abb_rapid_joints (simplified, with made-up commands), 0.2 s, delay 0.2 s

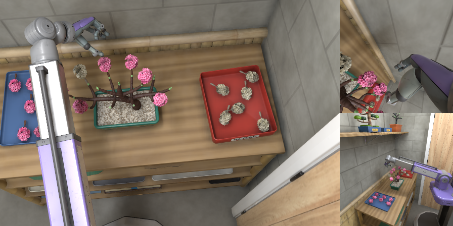R joints 10 103 182 -43 -80 -2, 707 -261 1083, -40 -57 -72, 88 -45 -14, 70, tips 15 5 122, 24 90 123, 7 90 123, -9 32 79, -18 32 70. Torso joints 601. Base. Camera 9 -212 2053, 36 -15 -92, -39 -92 0
MoveAbsJ [9.7,103.3,182.3,-43.4,-80.4,-2.4], v10, fine, tool0;
g_MoveTo 69.7;
Set_thumb [14.7,5.2,122.1];
Set_index [24.0,90.2,122.7];
Set_middle [6.7,89.8,122.8];
Set_ring [-8.8,31.6,78.5];
Set_little [-18.1,32.2,70.2];
Set_torso [601.3];
Set_base [0.0,0.0,0.0];

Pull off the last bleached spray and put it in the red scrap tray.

MoveAbsJ [0.4,100.9,185.6,-42.0,-84.7,-10.1], v300, fine, tool0;
g_MoveTo 70.2;
Set_thumb [14.9,4.5,122.1];
Set_index [24.0,90.3,122.5];
Set_ring [-8.8,31.5,77.9];
Set_little [-17.8,32.7,70.8];
Set_base [-0.1,0.0,0.0];
